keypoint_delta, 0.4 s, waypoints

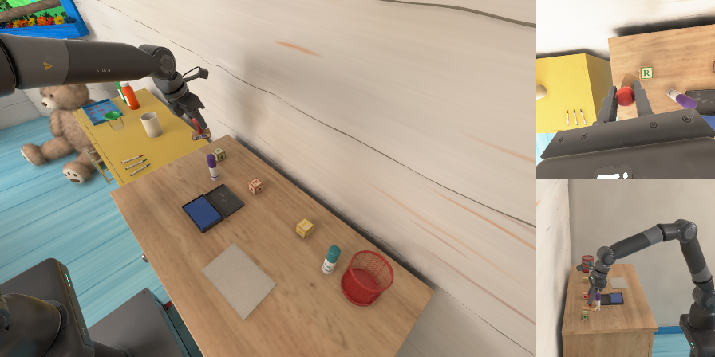R -223 436 661, 22 94 26, 77 0 -63, 29. Camera 569, -1 73 69, 100 1 0

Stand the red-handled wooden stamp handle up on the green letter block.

R519511521504500497496500502
